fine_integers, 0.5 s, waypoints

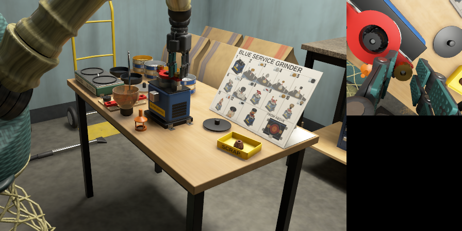R 732 -157 219, 0 -1 -100, 34 -94 1, 33. Base. Camera -153 -1059 611, 63 66 -41, 73 -68 2
73243,-15679,21939,30896,5331,-18,3339,0,0,0

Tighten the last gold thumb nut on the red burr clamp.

73238,-15651,21926,23288,21028,-10,3339,-9,11,2
